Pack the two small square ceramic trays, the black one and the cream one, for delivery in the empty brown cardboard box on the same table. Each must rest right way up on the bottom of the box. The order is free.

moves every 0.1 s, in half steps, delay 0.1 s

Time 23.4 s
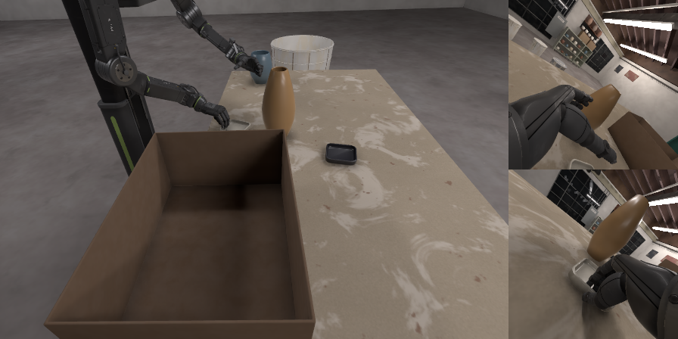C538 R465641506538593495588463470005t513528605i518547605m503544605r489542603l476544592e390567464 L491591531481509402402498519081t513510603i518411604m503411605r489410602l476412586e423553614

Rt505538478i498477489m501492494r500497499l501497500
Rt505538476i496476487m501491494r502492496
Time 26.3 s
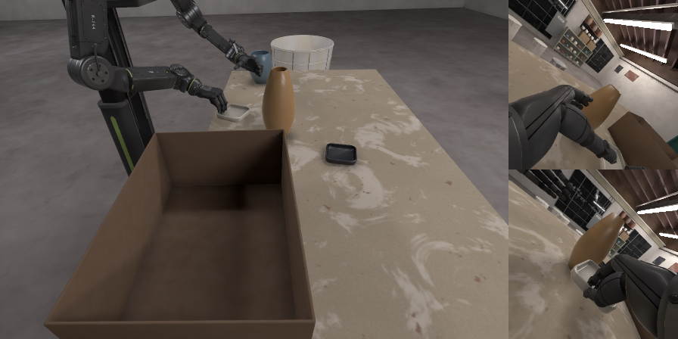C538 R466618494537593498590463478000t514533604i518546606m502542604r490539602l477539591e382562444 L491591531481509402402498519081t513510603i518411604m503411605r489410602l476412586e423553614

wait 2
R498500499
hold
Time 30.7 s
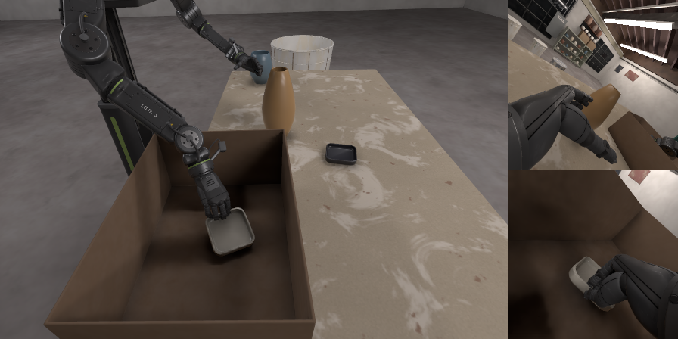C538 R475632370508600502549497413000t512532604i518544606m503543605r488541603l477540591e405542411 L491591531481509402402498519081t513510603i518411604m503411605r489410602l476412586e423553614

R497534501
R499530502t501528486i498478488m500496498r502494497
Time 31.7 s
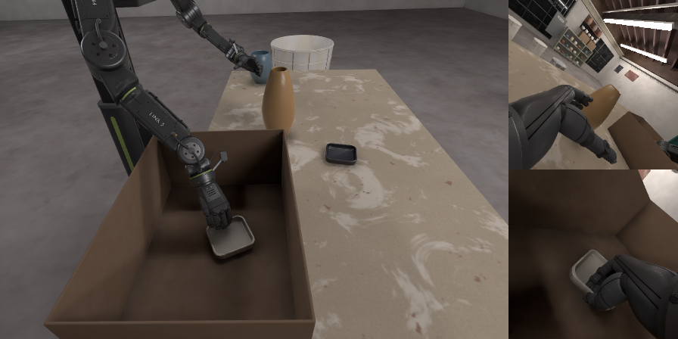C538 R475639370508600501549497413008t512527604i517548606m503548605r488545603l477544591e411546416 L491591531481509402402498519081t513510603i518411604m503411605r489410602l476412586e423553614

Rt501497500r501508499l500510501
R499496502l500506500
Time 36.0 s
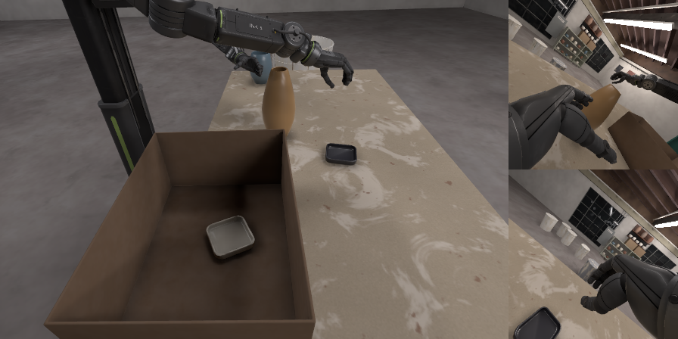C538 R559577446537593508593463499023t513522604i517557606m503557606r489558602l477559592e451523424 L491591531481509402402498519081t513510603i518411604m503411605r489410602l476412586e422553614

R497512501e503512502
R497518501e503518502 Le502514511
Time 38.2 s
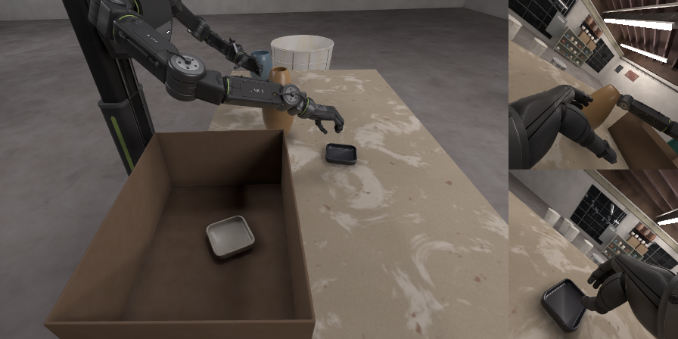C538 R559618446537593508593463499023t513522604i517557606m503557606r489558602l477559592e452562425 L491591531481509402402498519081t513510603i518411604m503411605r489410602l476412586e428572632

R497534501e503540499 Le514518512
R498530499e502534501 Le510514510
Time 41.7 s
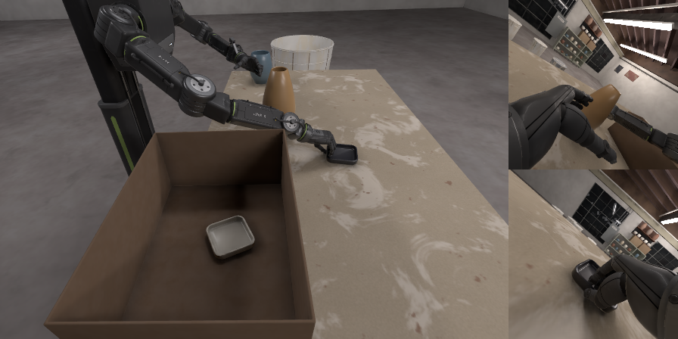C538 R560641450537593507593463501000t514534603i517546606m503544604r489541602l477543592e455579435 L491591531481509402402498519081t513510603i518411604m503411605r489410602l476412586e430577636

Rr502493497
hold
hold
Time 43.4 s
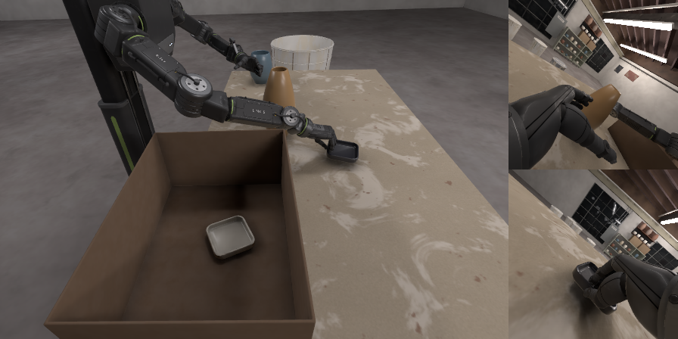C538 R559634447536593507593463500000t514534603i517546606m503543604r489539602l477542592e453576429 L491591531481509402402498519081t513510603i518411604m503411605r489410602l476412586e430577636

R487422445
R487436452
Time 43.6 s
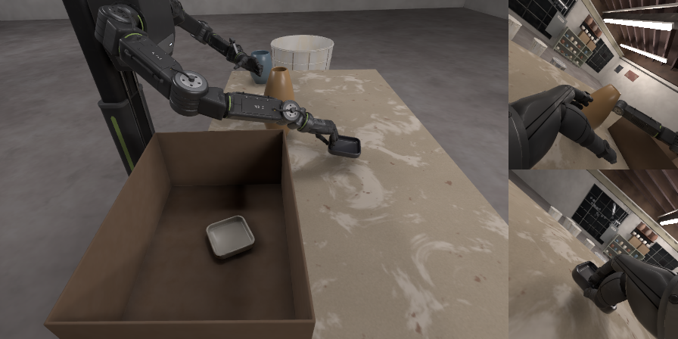C538 R559627443537593507593463501000t514534603i518546606m503543604r489539602l477542592e451572423 L491591531481509402402498519081t513510603i518411604m503411605r489410602l476412586e430577636

R491460467500498500500e496462473
R493480486
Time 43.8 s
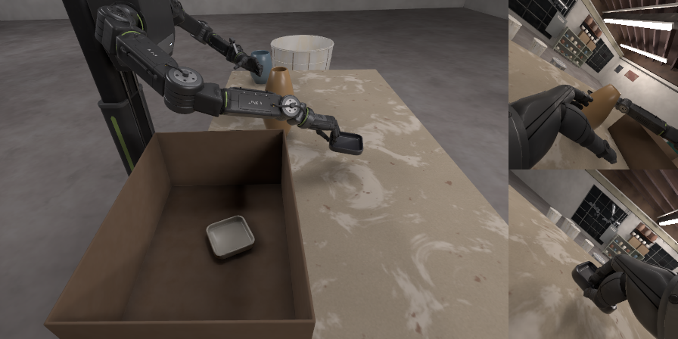C538 R558621439537593507593463501000t514534603i518546606m503543604r489539602l477542592e450568419 L491591531481509402402498519081t513510603i518411604m503411605r489410602l476412586e430577636

Rt501532480m501491494
hold
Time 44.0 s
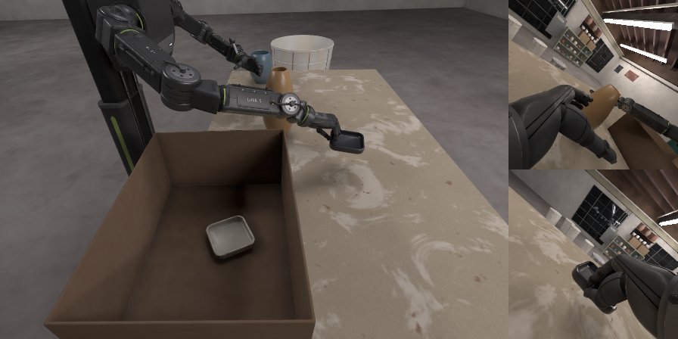C538 R557619437537593507593463502000t514534603i518546606m503543604r489539602l477542592e450565417 L491591531481509402402498519081t513510603i518411604m503411605r489410602l476412586e430577636

hold
Rt500532481m497492496
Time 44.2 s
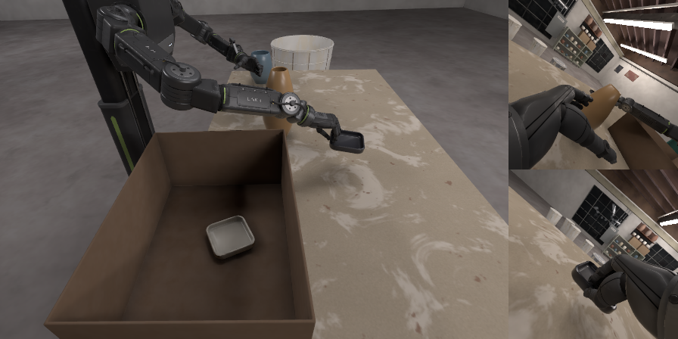C538 R557619437536593508593463502000t515534603i518546606m507543604r489539602l477542592e450565417 L491591531481509402402498519081t513510603i518411604m503411605r489410602l476412586e430577636

hold
Rm498491495
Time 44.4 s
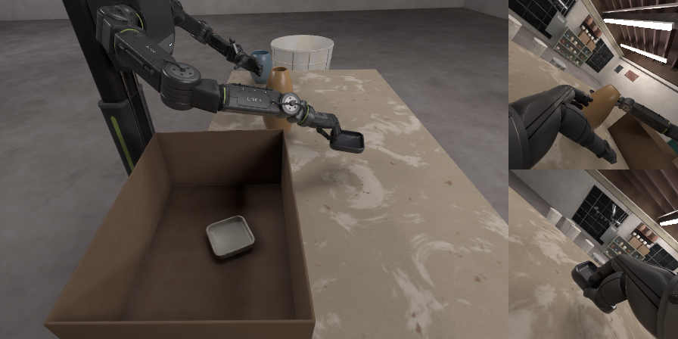C538 R557619437536593508593463502000t515534603i518546606m506543604r489539602l477542592e450565417 L491591531481509402402498519081t513510603i518411604m503411605r489410602l476412586e430577636

R499496502m501490494
hold
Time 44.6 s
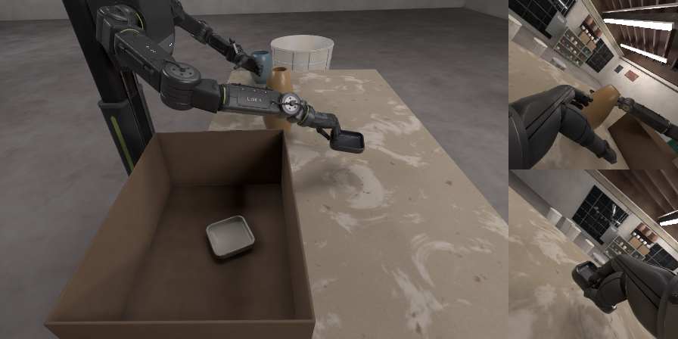C538 R557619437536593508593463502000t514534603i518546606m502543604r489540602l477542592e450565417 L491591531481509402402498519081t513510603i518411604m503411605r489410602l476412586e430577636

hold
hold
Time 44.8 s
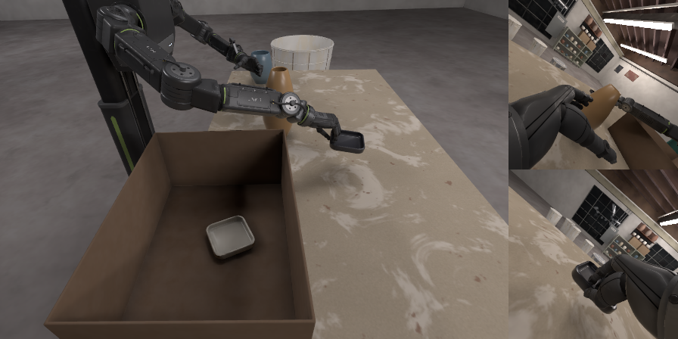C538 R557619437536593508593463502000t514534603i518546606m502543604r489539602l477542592e450565417 L491591531481509402402498519081t513510603i518411604m503411605r489410602l476412586e430577636

R494480484
R489464466
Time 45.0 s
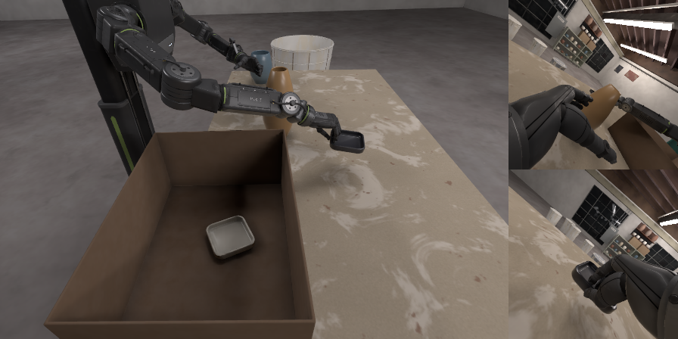C538 R557619437536593508593464502000t514534603i518546606m502543604r489539602l477542592e450565417 L491591531481509402402498519081t513510603i518411604m503411605r489410602l476412586e430577636

R482442442t500531481i498474485m502490493
R474428424501502498500
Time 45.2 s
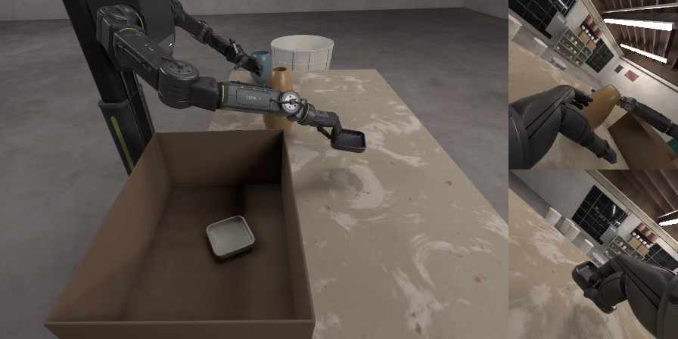C538 R557616434536593508593463502000t514533603i518546606m502543604r489539602l477542592e449563416 L491591531481509402402498519081t513510603i518411604m503411605r489410602l476412586e430577636

R464418410501506498500m501490494
R455416402501510498500m498492496
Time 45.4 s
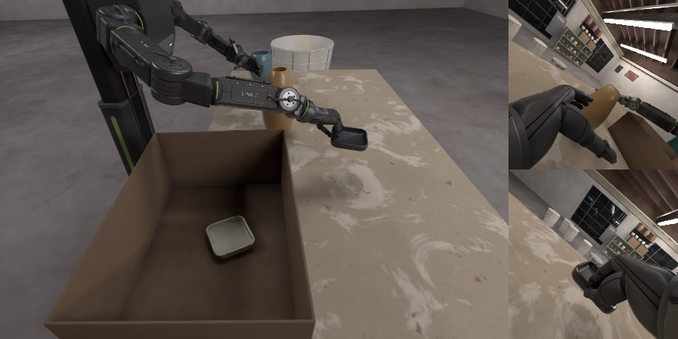C538 R555609427537593507593463501000t514533603i517546606m506543604r489539602l477542592e446559412 L491591531481509402402498519081t513510603i518411604m503411605r489410602l476412586e430577636

R445418400500514500500e438450446
R438422400500516500500t499531482m500491495e436454449
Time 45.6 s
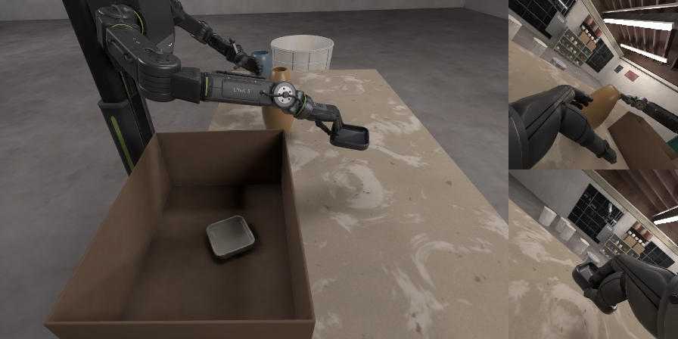C538 R551602418537593507593463498000t514534603i517546606m503543604r489539602l477542592e442555407 L491591531481509402402498519081t513510603i518411604m503411605r489410602l476412586e430577636

R430426400500522500500m501490494
R425434401500526500500
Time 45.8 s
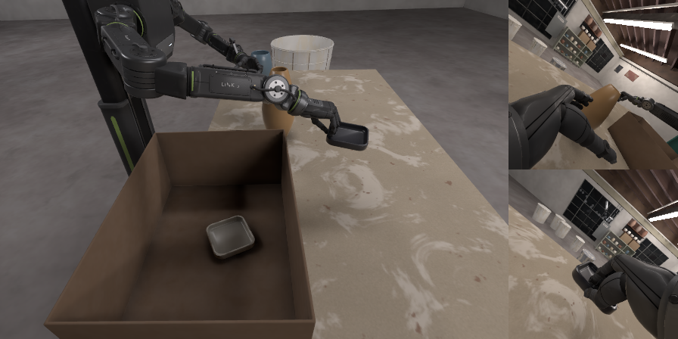C538 R546596409537593505593463493000t514534603i517546606m502543604r489539602l477542592e436550402 L491591531481509402402498519081t513510603i518411604m503411605r489410602l476412586e430577636

R418440403500530500500
R413446404500534500500
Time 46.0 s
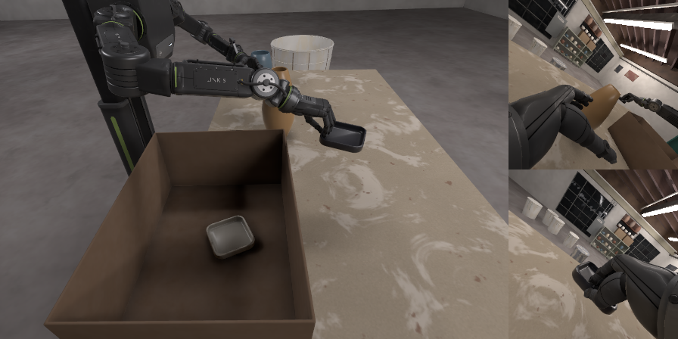C538 R539591401538593502592463486000t514533603i517546606m503543604r489539602l477542592e429548398 L491591531481509402402498519081t513510603i518411604m503411605r489410602l476412586e430577636

R407450405500538500500
R402456407498540499500
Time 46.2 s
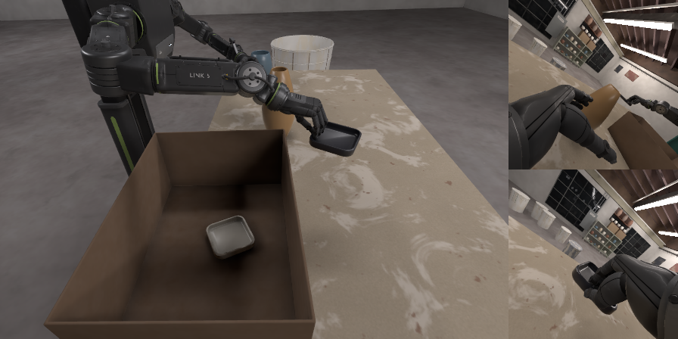C538 R532586392538593498590463476000t514533603i517546606m503543604r489539602l477542592e422546395 L491591531481509402402498519081t513510603i518411604m503411605r489410602l476412586e430577636

R398464409498544499500
R395470412500546500500
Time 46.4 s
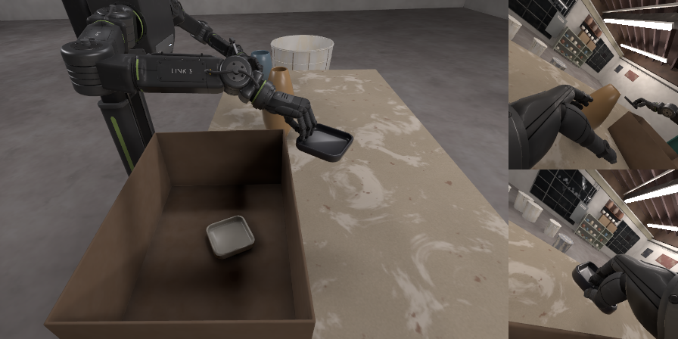C538 R524583384537593493586463466000t514533603i517546606m503543604r489539602l477542592e414544393 L491591531481509402402498519081t513510603i518411604m503411605r489410602l476412586e430577636

R395478412500548500500
R396484410500548500500
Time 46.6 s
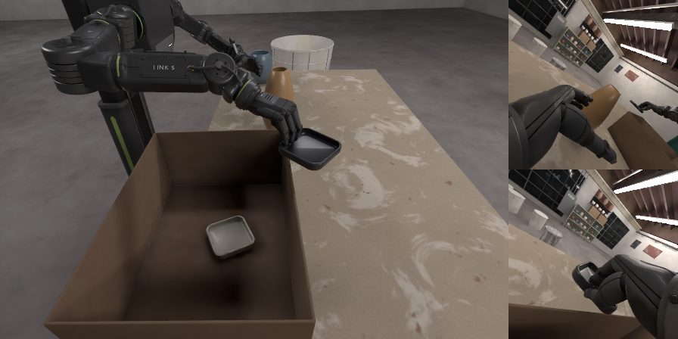C538 R515581376536593489581463454000t514533603i517546606m503543604r489539602l477542592e406542391 L491591531481509402402498519081t513510603i518411604m503411605r489410602l476412586e430577636

R399496410500548500500
R405508409500550500500
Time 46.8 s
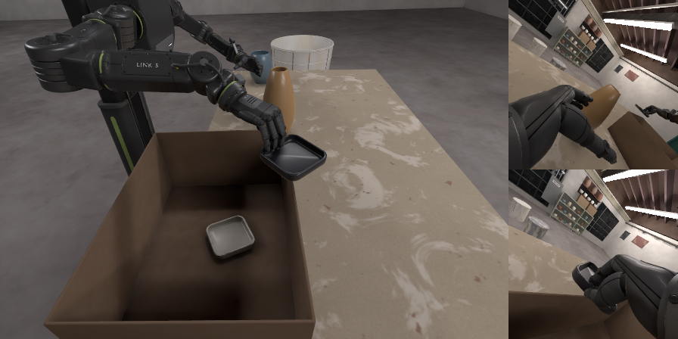C538 R506580368534593484573463443000t514533603i517546606m503543604r489539602l477542592e399541391 L491591531481509402402498519081t513510603i518411604m503411605r489410602l476412586e430577636

R412524409498550499500
R419538406497550501500
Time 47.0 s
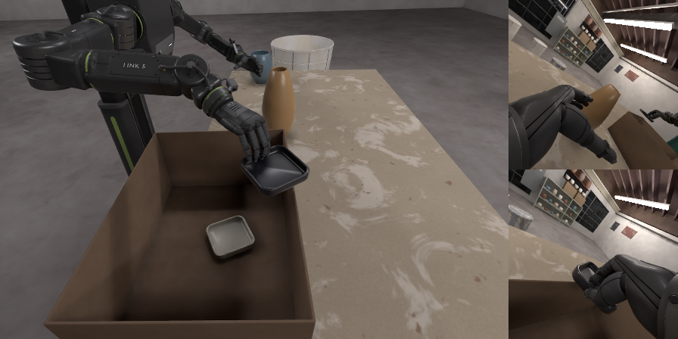C538 R498581360532593480564463433000t514533603i517546606m503543604r489539602l477542592e394540391 L491591531481509402402498519081t513510603i518411604m503411605r489410602l476412586e430577636

R428558407499548502500t498531482i498473484m501490493
R436572408499548502500
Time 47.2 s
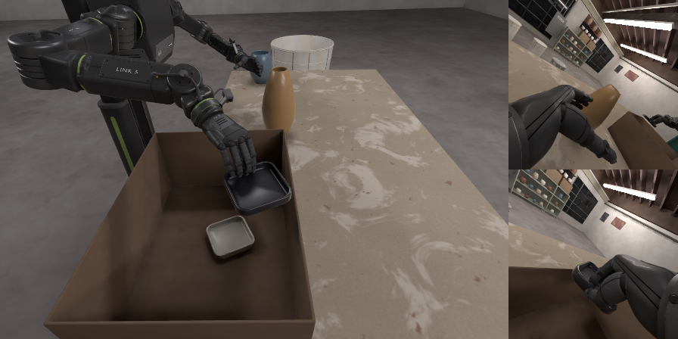C538 R491585352528593475554463424000t514533603i517546606m503543604r489539602l477542592e392539391 L491591531481509402402498519081t513510603i518411604m503411605r489410602l476412586e431577636

R447590414499546502500m500491494r502495497
R460600420497542501500i498474485m498492496
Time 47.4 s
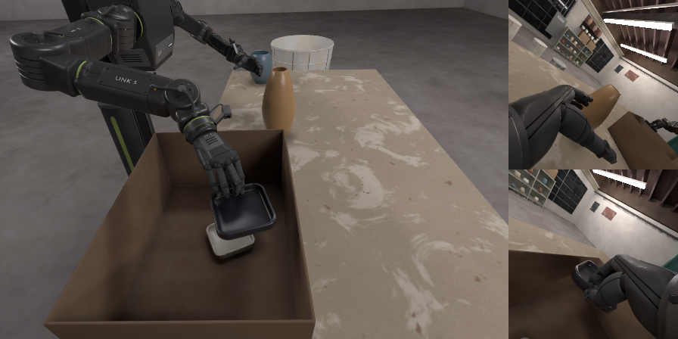C538 R486591344524593472543464417000t513533603i518545605m506543604r489539602l477542592e392540391 L491591531481509402402498519081t513510603i518411604m503411605r489410602l476412586e431577636

R473610426498538499500
R483616433498534499500m501490494
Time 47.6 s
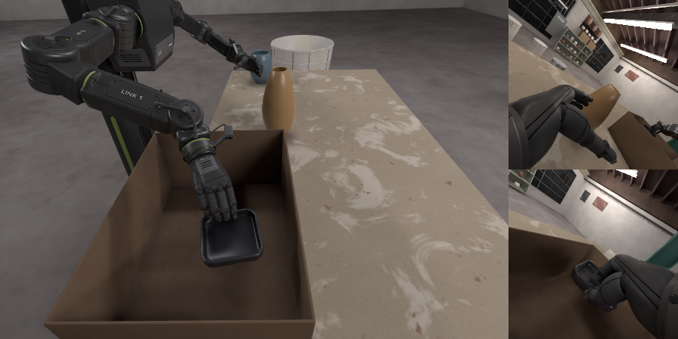C538 R483601337521593469533464413000t513533603i518546606m503543604r490540602l477542592e396542391 L491591531481509402402498519081t513510603i518411604m503411605r489410602l476412586e431577636

R488620443497528501500e589548512
R491618453497524501500e591558519
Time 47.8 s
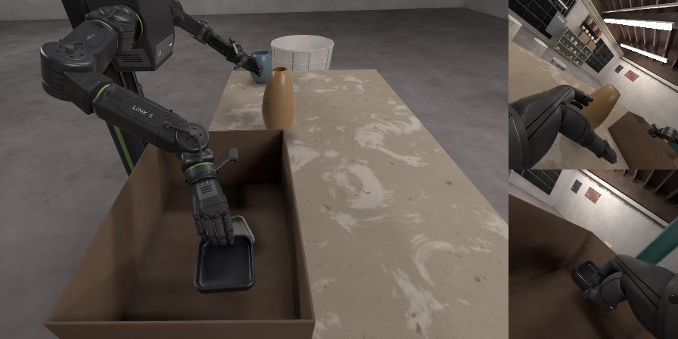C538 R481611331518593468524464410000t513533603i517546606m503543604r490540602l477542592e402545391 L491591531481509402402498519081t513510603i518411604m503411605r489410602l476412586e431577636

R494608462497520501500
R495598472497514501500
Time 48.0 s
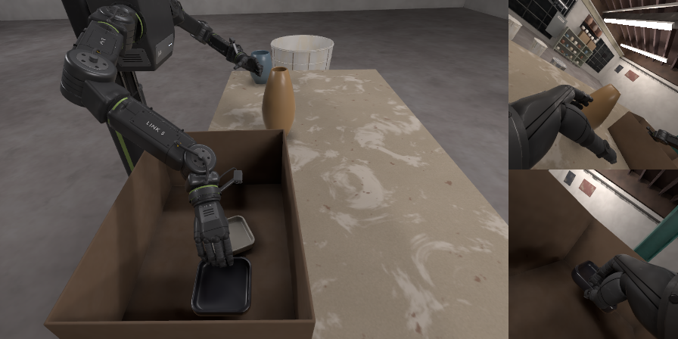C538 R481622326515593467518464408000t513533603i517546606m503543604r490540602l477542592e409550392 L491591531481509402402498519081t513510603i518411604m503411605r489410602l476412586e430577636

R496584485497510501500
R496570492
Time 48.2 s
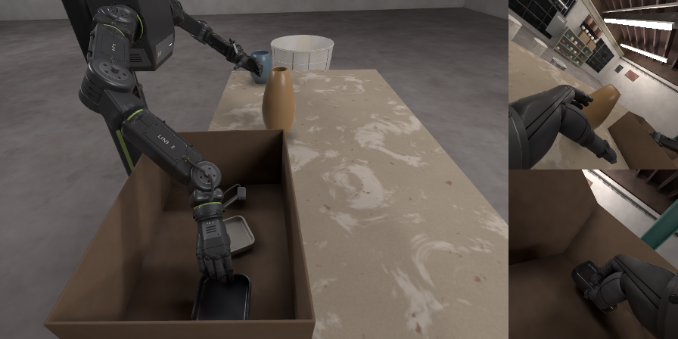C538 R481630324514593466515464408000t513533603i517546606m503543604r490540602l477542592e416555395 L491591531481509402402498519081t513510603i518411604m503411605r489410602l476412586e430577636

R497554498
R497538501497502501500t499524488i499480489m501492495r500496498
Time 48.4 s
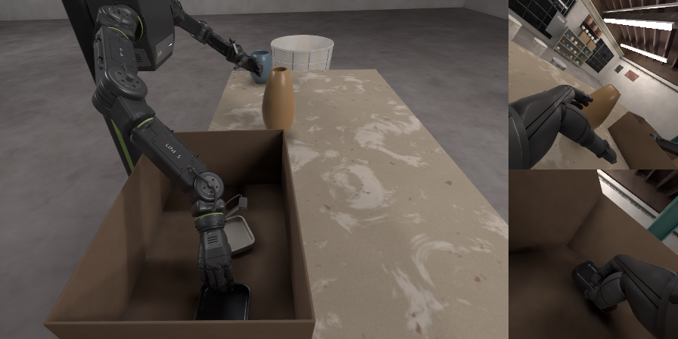C538 R480636323514593466513464408000t513533603i517546606m503543604r490540602l477542592e420560397 L491591531481509402402498519081t513510603i518411604m503411605r489410602l476412586e430577636

R499520502t499509497i500493497m500497498r500499499
Rt500499500i500501500m500501500r500501500l500501500
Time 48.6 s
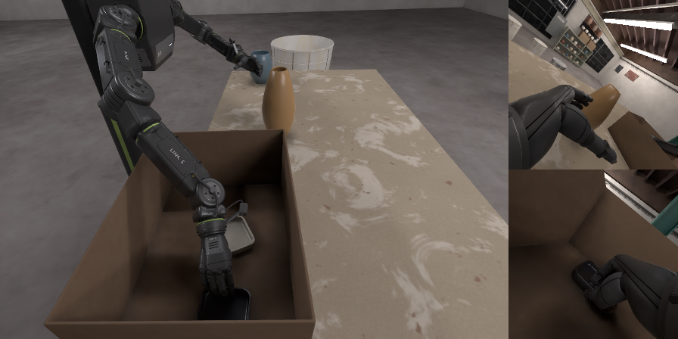C538 R480640323513593465513464408000t513532603i517546605m504543604r490540602l477542592e423564399 L491591531481509402402498519081t513510603i518411604m503411605r489410602l476412586e430577636

R499498502i500501500r501501500l500502500
Rt500499500i500502500m500502500r500502500l500503500
